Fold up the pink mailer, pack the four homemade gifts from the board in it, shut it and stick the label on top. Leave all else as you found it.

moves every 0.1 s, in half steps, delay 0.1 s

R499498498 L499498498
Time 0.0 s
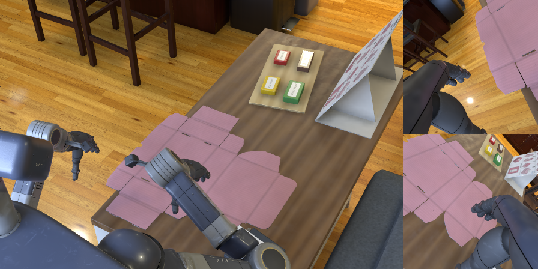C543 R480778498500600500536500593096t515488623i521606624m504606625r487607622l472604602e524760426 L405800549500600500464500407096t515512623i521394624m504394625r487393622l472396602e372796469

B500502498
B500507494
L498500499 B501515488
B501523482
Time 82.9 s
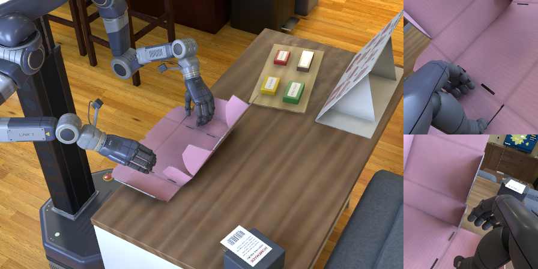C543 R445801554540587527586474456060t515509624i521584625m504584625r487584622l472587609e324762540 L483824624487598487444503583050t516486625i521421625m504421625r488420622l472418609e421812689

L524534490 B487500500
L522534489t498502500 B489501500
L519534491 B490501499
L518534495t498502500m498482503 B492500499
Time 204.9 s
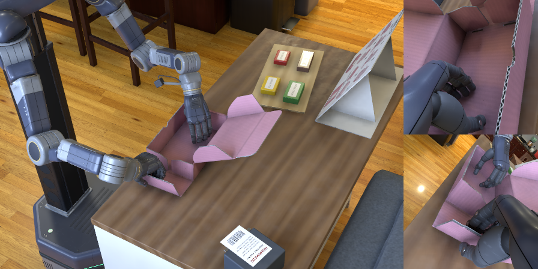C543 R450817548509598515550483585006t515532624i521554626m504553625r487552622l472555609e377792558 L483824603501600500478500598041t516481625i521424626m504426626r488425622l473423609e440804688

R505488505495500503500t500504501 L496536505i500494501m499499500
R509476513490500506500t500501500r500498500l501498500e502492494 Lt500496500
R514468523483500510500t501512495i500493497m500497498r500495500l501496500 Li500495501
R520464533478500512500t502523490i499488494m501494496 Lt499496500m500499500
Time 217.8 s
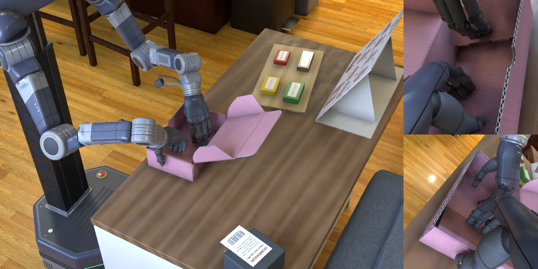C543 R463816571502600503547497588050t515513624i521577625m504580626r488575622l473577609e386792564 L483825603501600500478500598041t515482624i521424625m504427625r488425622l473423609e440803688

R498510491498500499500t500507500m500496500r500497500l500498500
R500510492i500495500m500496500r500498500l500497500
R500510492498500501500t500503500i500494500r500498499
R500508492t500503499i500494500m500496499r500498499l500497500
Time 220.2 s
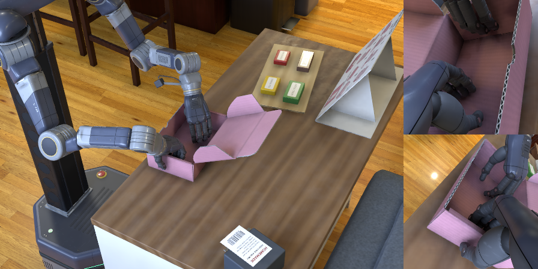C543 R462821567501600501546499589021t515532623i521567625m504568625r488568621l473564609e385793564 L483825603501600499478501598033t515474623i521427625m504425625r488425622l473423609e440803688

Rt502516494 Lt499516502i501494501
Rt502517494i499485496m500493498 Lt499518502
Rt502518494m500492498 Lt499519502i501493502
Rt502519493i499484495 Lt499520502m500500501
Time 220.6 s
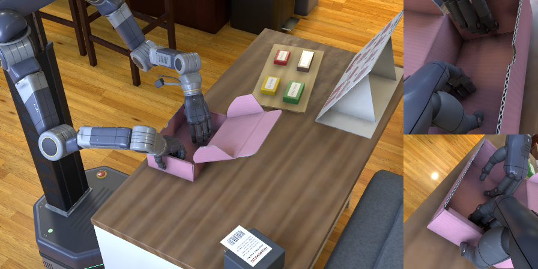C543 R462821567501600501546499589020t516532623i521567625m504568625r488568621l473564609e385793564 L483825603501600500478501598033t515475624i521428625m504426625r488425622l473423609e440803687

Lt499521502i501492502
Rt503521492i500484495m500492498r500498500 Lt499521501i501491501
Li501490501m501500500
R497506495t503523491i499483494 Lt499521500
R497504495 Li501490501
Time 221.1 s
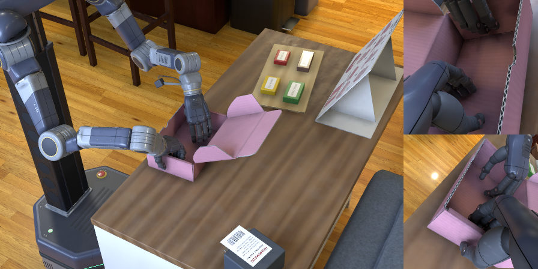C543 R462821567501600501546499589019t516533623i521567625m504567625r488567621l473564609e385793564 L483824603501600500478500598037t515479624i521428625m504426625r488425622l473423609e440803687

R499500496t503524490i499481494m501490497r500497499 Lt499520500i501489501
R499498496t503525489 Lt499516500
R499498496498498501500t503526489i500480494 Lt499513500i501489501
Rt503527488i499480493 Lt499512500i501488501
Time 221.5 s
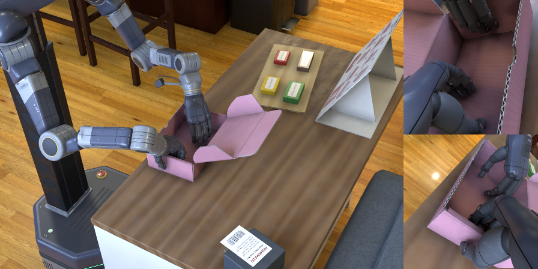C543 R462820567500600500545499589019t516533623i521567625m504567625r488567621l473564609e385792563 L483824603501600500478500598043t515485625i521428625m504426625r488425622l473423609e440803687

Rt503528487i499479492m500489496 Lt499511500
R497496495 Li501487501
Rt504530486i500478492 Lt499510501
Lt498508501
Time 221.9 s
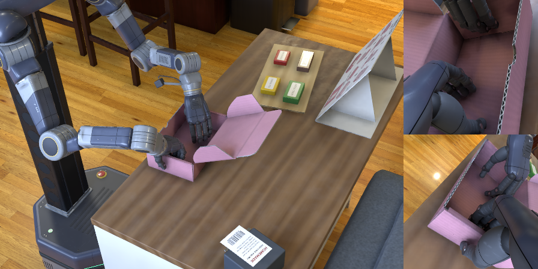C543 R462820566500600500545500589018t516533623i520566625m504567625r488567621l473564609e385792563 L483824603501600500478500598045t515486625i521427625m504425625r488425622l473423609e440803687

Rt504531485i499477492m501488496r500497500 Lt498507501i501487501
Rt504532484i499476491 Lt499507500m499501499
Lt499506500
Rr500495499 Lt499505500
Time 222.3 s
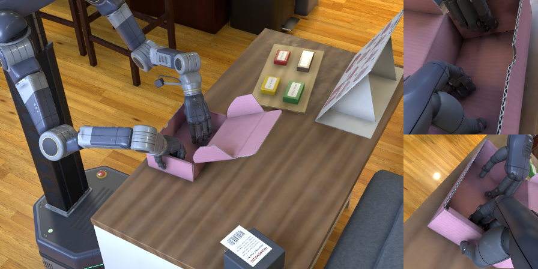C543 R462820566500600500545500589018t516534623i521566625m504567625r487566621l473564609e385792563 L483824603501600501478499598045t515485625i521425625m504426625r488425622l473423609e440803687

Lt499504500m500500501
Rt504535482i499474490m500486495l500496500 Lt499503500
Li500490501
Rm500489496r501497499l500496500 Lt499501500
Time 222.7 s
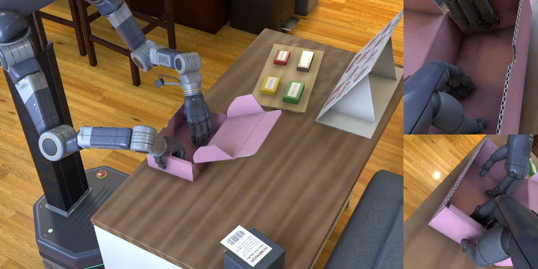C543 R462821565500600500546500589005t516539622i524558623m505559623r487562621l473562609e385792563 L483824603501600500478500598045t515485625i521425625m504426625r488425622l473423609e440803687

R501494504500500500500t504532483i494481492m500493498r501497499l500497500 Li500490501
Lt499499500m501499500
R501492502505500497500
R504494499510500494500t506533482i503480492m501491497r500499500l500498500 Lt500498500i501491501
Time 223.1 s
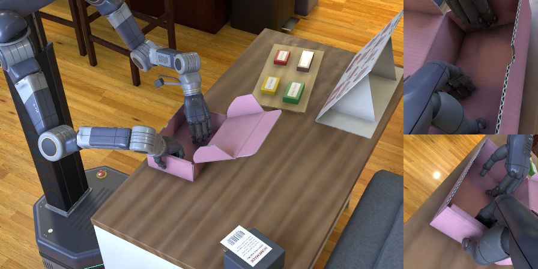C543 R461821566500600500546500589004t514539622i516557624m504558624r488559620l472559609e385792563 L483824603501600500478500598045t514485624i521424625m504426625r488425622l473423609e440803688

R504494499512500493500 Lt500497500
R502494501512500493500 Li501492501
R498494499512500495500t504534481r500499500l500497499 Lt500496500
R496494499512498495500 Lt500495500
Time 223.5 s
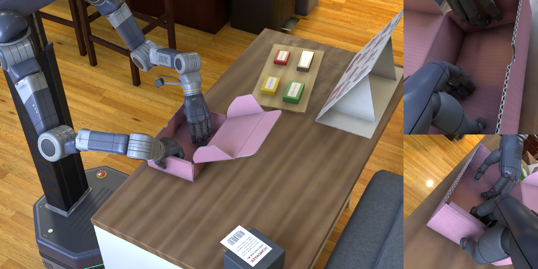C543 R462820565505599510546489588003t518538623i529555625m505557624r488559620l473558610e384793564 L483824603501600500478500598045t515485624i521424625m505426625r488425622l473423609e440803688

R496494499512498493500 Lt500494500i501493501
R498494499512500493500i491480490r500499500l501497499
R498494499510500494500 Lt501493500m499500500
R500494500507498496500 Li500494501
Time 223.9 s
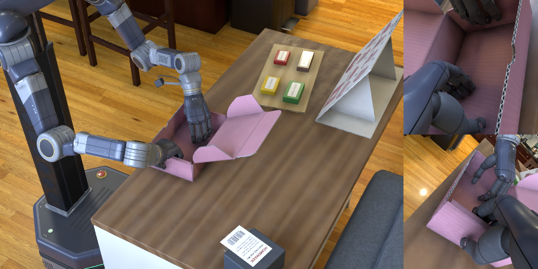C543 R461820565509598517545480587003t516538622i520556625m505557625r488559620l472559610e383794564 L483824603501600500478500598044t515484624i521424625m504425625r488425622l473423609e440803688

R502494499507500498500i500481490m500491495r500498499l503496499 Lt501492500i500495501
hold
Ri503482492l504496499 Lt501491499i500496501
hold
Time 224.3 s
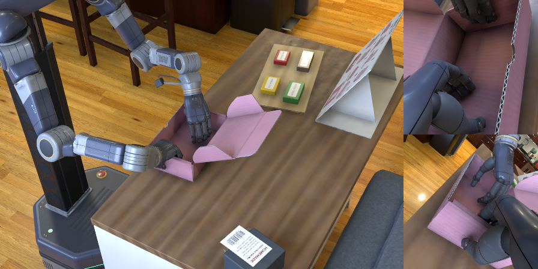C543 R461820565510597520544478587003t516538622i518556624m505557624r488559620l472559610e383794564 L483824603501600500478500598044t514484625i521423625m504425625r488425622l473423609e440803688

Lt501490499i501497501
Rt503534482i496481491r500498500l501497499
Lt501489499i500498501
R499494502495500503500 Lt501488499
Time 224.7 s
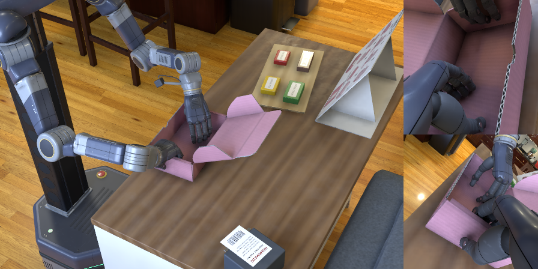C543 R462820565510597520544478587003t518538623i527556625m505557624r488558620l474559610e383794564 L483824603501600500478500598044t515484625i521424625m504425625r488425622l473423609e440803688

R499496504488500505500t501534481i492480490r500497499
R499496504485500508500 Lt501487498i500499501
R499496504485500508500 Lt502486498
R501498502485500508500 Li500500501
